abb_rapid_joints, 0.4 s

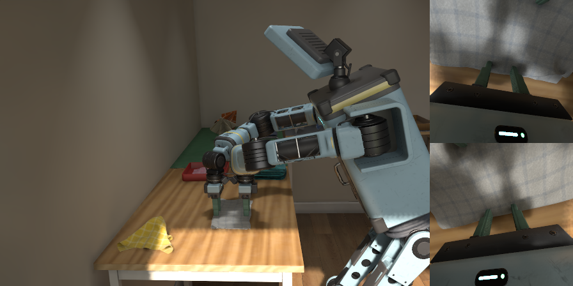R joints 103 23 -102 77 84 -71 -122, 554 -126 794, -1 1 -100, 5 100 1, 41. L joints 103 -10 -106 71 84 -73 82, 434 -122 794, 1 0 -100, -3 -100 0, 40. Torso joints 432. Base. Camera 331 1433 1430, 13 -97 -22, -99 -12 -6
T_ROB_R: MoveAbsJ [103.1,22.7,-102.2,76.6,84.5,-71.5,-121.7], vmax, fine, tool0;
T_ROB_R: g_MoveTo 41.5;
T_ROB_L: MoveAbsJ [102.7,-10.0,-106.4,71.1,83.5,-72.9,81.8], vmax, fine, tool0;
T_ROB_L: g_MoveTo 40.3;
Set_torso [431.7];
Set_base [0.0,0.0,0.0];

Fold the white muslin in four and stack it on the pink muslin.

T_ROB_R: MoveAbsJ [102.9,22.7,-102.2,76.3,84.5,-71.3,-121.9], vmax, fine, tool0;
T_ROB_R: g_MoveTo 36.5;
T_ROB_L: MoveAbsJ [102.5,-10.0,-106.5,71.0,83.4,-72.7,81.7], vmax, fine, tool0;
T_ROB_L: g_MoveTo 36.3;
Set_base [0.0,-0.2,0.0];
